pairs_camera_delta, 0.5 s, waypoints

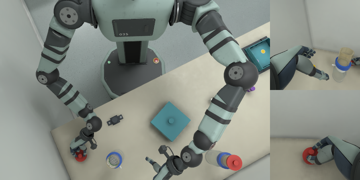R -266 313 1062, 6 83 55, -100 9 -2, 15, tips 13 19 104, 13 57 105, 6 37 62, -8 34 56. L 38 304 822, -64 1 77, 25 -94 22, 77, tips 13 6 104, 17 -84 105, 3 -84 105, -11 -84 102. Base. Camera 1906, 1 -21 -98

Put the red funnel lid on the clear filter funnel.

R: position x=+0 y=+0 z=+0 grip=-11 thumb thumb_x=-1 thumb_y=+7 thumb_z=+0 index index_x=+0 index_y=-9 index_z=+0 middle middle_x=-1 middle_y=+0 middle_z=+0 ring ring_x=-1 ring_y=+0 ring_z=+0 | L: position x=+0 y=+0 z=+0 thumb thumb_x=+0 thumb_y=+0 thumb_z=+0 index index_x=+0 index_y=+0 index_z=+0 middle middle_x=+0 middle_y=+0 middle_z=+0 ring ring_x=+0 ring_y=+0 ring_z=+0 | base forward=+0 left=+0 turn_left=+0.0
